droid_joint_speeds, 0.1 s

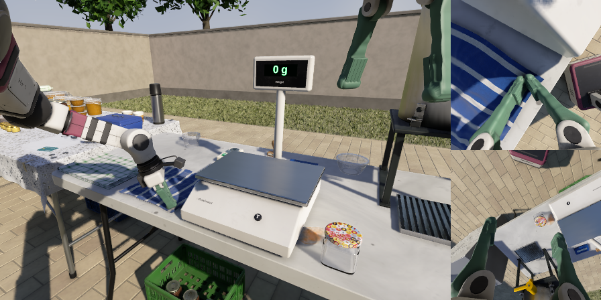R joints 105 -3 13 -158 109 -151, 522 72 387, 0 0 -100, 0 100 0, 100. L joints -24 60 77 -101 44 -30, 276 500 18, 33 -2 -94, -4 -100 0, 0. Torso joints 764. Camera 279 -155 415, 23 91 -35, 97 -26 -2

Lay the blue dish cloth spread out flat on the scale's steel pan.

[0.00, 0.00, 0.00, 0.00, 0.00, 0.00, 0.00, -0.03, 0.06, 0.06, 0.03, 0.00, 0.05, 0.74, 0.000]
